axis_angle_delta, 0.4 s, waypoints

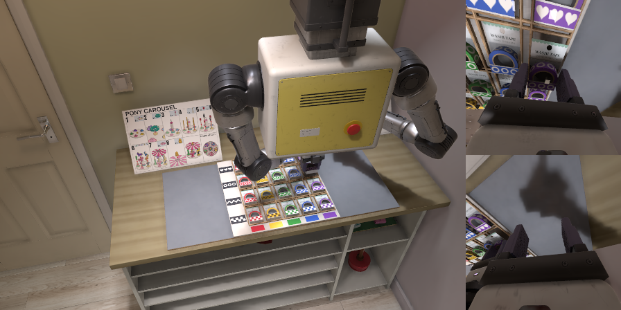R 362 -289 122, 0 1 -100, -22 -98 0, 60. L 297 -107 61, -1 1 -100, 7 -100 -1, 50. Base. Camera -792 287 1183, 73 -5 -68, -11 -99 -5

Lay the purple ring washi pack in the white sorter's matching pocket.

right position: 0.1 -0.1 -0.1; rotation: -0.29 -0.80 -0.53 0.5
left position: 0.1 -0.1 0.0; rotation: -0.30 -0.58 0.76 0.4; gripper: 5.0
base: 0.0 0.0 0.0
